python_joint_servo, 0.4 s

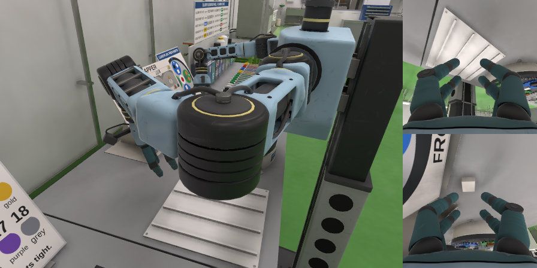R joints 75 54 -86 65 -75 87 -24, 506 -343 51, -20 29 -94, -84 -54 1, 38, tips 18 -27 131, 19 27 131, -19 27 131, -19 -27 131. L joints 83 92 -83 127 -71 94 -12, 303 309 155, -25 -23 -94, 68 -74 0, 34, tips 19 25 131, 19 -25 131, -19 -25 131, -19 25 131. Torso joints 683. Base. Camera 14 736 503, 37 -80 -47, -90 -43 3
right.servo_j([1.312, 0.936, -1.509, 1.134, -1.318, 1.514, -0.416])
right.gripper.move(0.038)
right.move_thumb(0.018, -0.027, 0.131)
right.move_index(0.019, 0.027, 0.131)
right.move_middle(-0.019, 0.027, 0.131)
right.move_ring(-0.019, -0.027, 0.131)
left.servo_j([1.444, 1.600, -1.456, 2.211, -1.234, 1.632, -0.209])
left.gripper.move(0.034)
left.move_thumb(0.019, 0.025, 0.131)
left.move_index(0.019, -0.025, 0.131)
left.move_middle(-0.019, -0.025, 0.131)
left.move_ring(-0.019, 0.025, 0.131)
torso.move(0.683)
base.move(0.000, 0.000, 0.000)

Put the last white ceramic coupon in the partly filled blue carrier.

right.servo_j([1.307, 0.933, -1.512, 1.138, -1.327, 1.501, -0.413])
right.move_ring(-0.019, -0.026, 0.131)
left.servo_j([1.444, 1.599, -1.456, 2.210, -1.233, 1.632, -0.209])
left.move_thumb(0.019, 0.026, 0.131)
left.move_middle(-0.019, -0.024, 0.130)
left.move_ring(-0.019, 0.024, 0.131)
